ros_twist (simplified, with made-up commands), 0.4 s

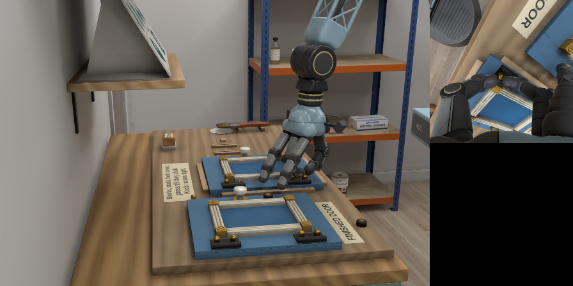R 519 110 56, 5 4 -100, 77 64 6, 7, tips 0 -18 159, 30 113 166, 0 12 160, -30 113 166. Base. Camera 743 1292 507, 0 -95 -30, -100 1 -1

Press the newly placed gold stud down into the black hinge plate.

twist: {linear: {x: 0.035, y: 0.032, z: 0.020}, angular: {x: 0.14, y: -0.16, z: 0.00}}
gripper: {position: 0.020}
thumb: {thumb_x: 0.000, thumb_y: -0.012, thumb_z: -0.002}
index: {index_x: 0.000, index_y: 0.025, index_z: -0.018}
middle: {middle_x: 0.000, middle_y: 0.021, middle_z: 0.000}
ring: {ring_x: 0.000, ring_y: 0.025, ring_z: -0.018}
cmd_vel: {linear: {x: 0.000, y: 0.000}, angular: {z: 0.000}}
